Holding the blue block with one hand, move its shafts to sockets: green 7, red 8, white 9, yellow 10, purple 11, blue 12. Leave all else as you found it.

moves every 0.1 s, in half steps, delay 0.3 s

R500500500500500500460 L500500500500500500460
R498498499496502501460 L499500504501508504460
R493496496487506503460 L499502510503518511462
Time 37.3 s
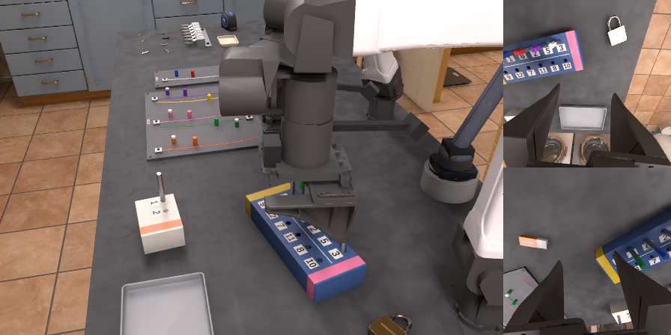C534 R527616431501600501501501400075 L525601364501600501500501400075

R493494494478510505460 L496504515505528512500
R493488496474512505469 L493504519504536507500
R491486495473512507500 L490504520503540503500
R491488495473512507500 L493506525504540499500
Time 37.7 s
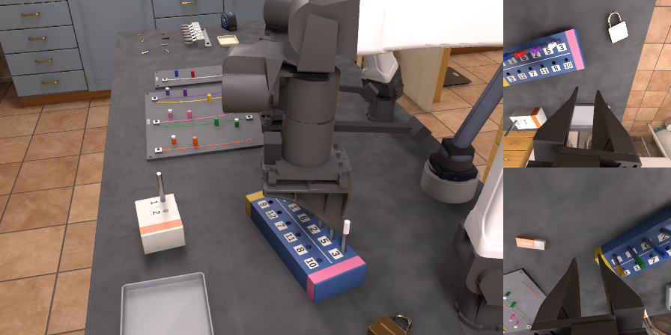C534 R526616430501600496499496400009 L525601365497600502491502400026

R491490495474510505500 L492508529504540499500
R491490495474510505500 L489508532504540499500
R489490495474512505500 L488506536504540501500
R490488497474512505500 L488506538503538503500
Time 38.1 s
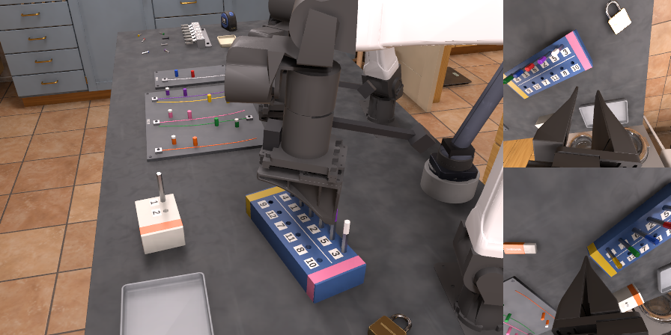C534 R525615430496598480493480402000 L524602369498600505465504406026

R488488497474512505500 L488506544505540505500
R486488498474510505500 L487506548505540505500
R486488498474510505500 L488508553505540503500
R484488498474512505500 L488512553505538503500
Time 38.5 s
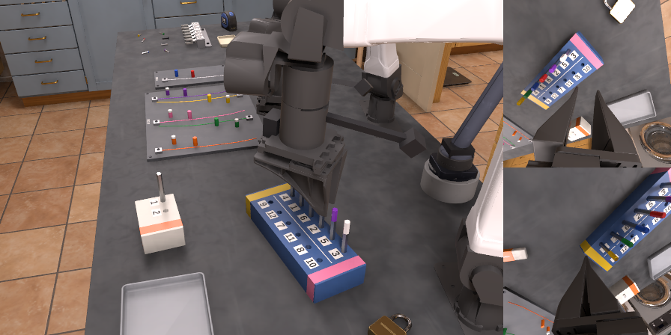C534 R523615429491594466487465407000 L524604375499600507443505418026

R486488496474512505500 L488512555505540503500
R486488496474510505500 L489508555507540504500
R488488497474510505500 L489508555507540504500
R488488497474510505500 L486508552505540503500
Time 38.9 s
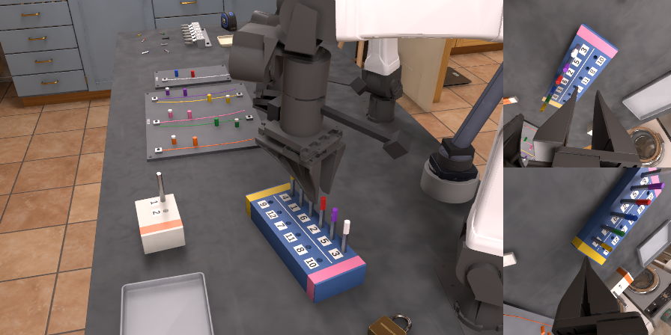C534 R520614429486587453482451415000 L522606384499600509424505436026

R488488497473510507500 L485508550505540503500
R488488499473510507500 L486508546505540503500
R490488499474512505500 L489508543507540504500
R492490500474512505500 L489508541507540504500
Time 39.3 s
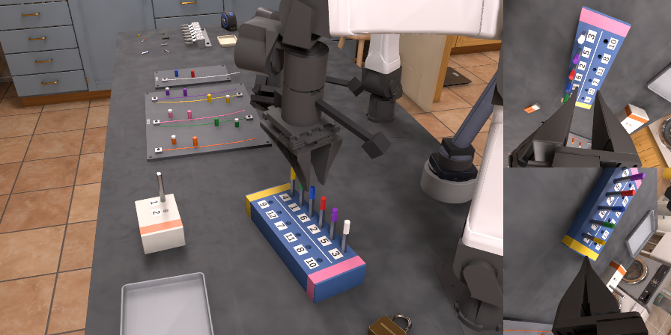C534 R518613428479578441479437425000 L521607393501599512409505458026

R494490498474510505500 L490506537505540503500
R494490500476510506500 L491504535505540503500
R494490500476510506500 L496506530505540503500
R498490501476510506500 L502510523506540502500
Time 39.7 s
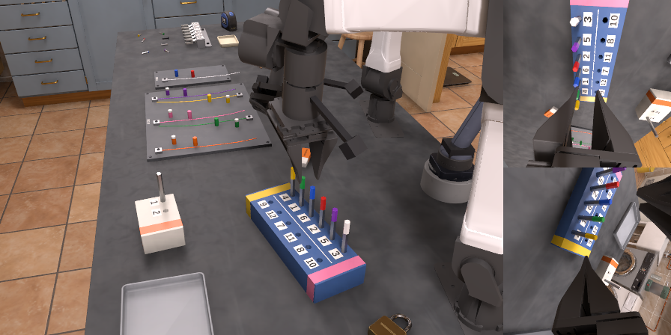C534 R516612428472567431477425438000 L520609399502599514402505483026

R499494502479508503500 L504512518504532499500
R501498504485504502500 L505512512502522499500
R501498504491502502500 L502508509501514498500
L502508507
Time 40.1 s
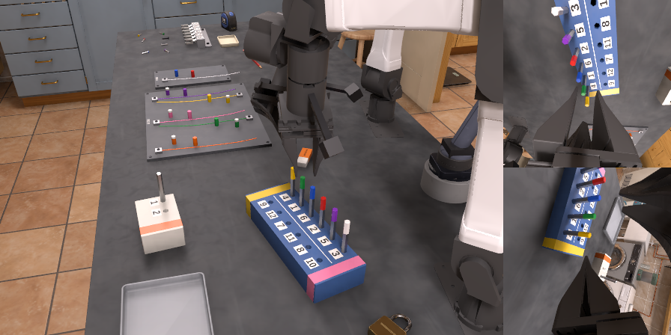C534 R515612428466556425475417450000 L520609403504599516400503507026

hold
hold
R499514496 L504508509501502498500
R495536486498502499500 L503508511501500498500
